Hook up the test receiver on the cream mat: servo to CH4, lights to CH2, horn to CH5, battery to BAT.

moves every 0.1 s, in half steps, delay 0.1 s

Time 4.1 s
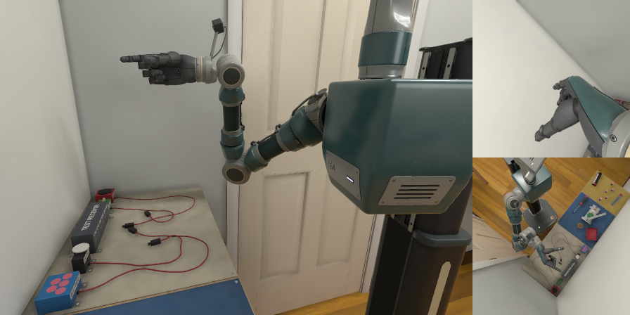C516 R443486396432504427427492568072t515488623i516605624m506544575r490540567l479539559e503563445

R496514488515496497500e504502502
R492520486519494496500e503506498
R492528481525492494500e504504502
R491536477533490494500e505502507
R491542477537488494500e506502505
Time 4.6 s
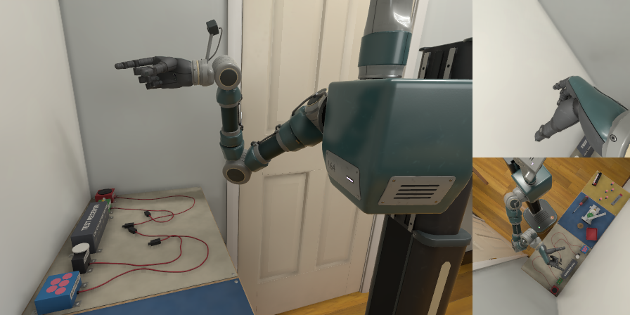C516 R441491393436519426423483562072t515488623i516605624m506544575r490540567l479539559e503563445

R490548475541484493500e508504504
R492556474546482492500e507502507
R493562473550478495500e509502509
R494566475553474495500e509502509
R496570476555470496500e510502508
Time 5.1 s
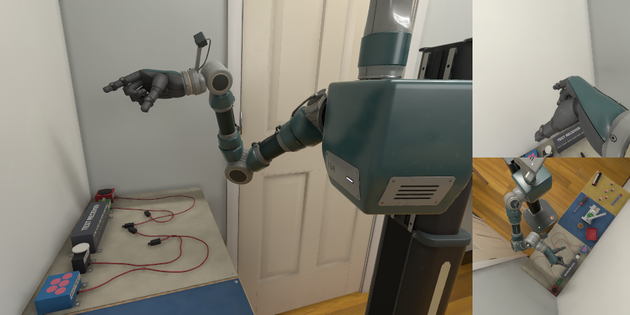C516 R439508387450552431414466538072t515488623i516605624m506544575r490540567l479539559e504563447

R498574477558466496500e510502510
R502576479558462499500e509502509
R506578481556460500500e510504508
R510580486556456500500e511504509
R512578489554452501500e511502509
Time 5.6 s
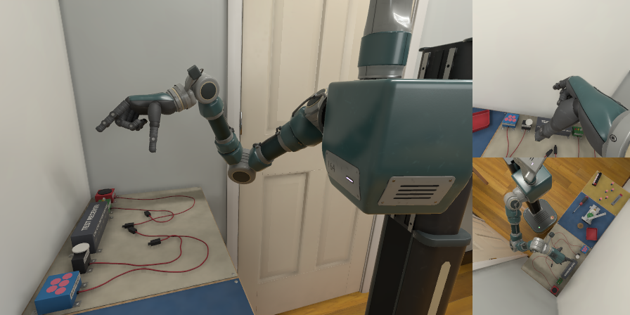C516 R440532382472586457409462482072t515488623i516605624m506544575r490540567l479539559e507564449

R513576491551448503500e510502510
R514574492548444506500e510502510
R517574496543442506500e511504509
R516570499537442508500e511502509
R516566499534442510500e511502509
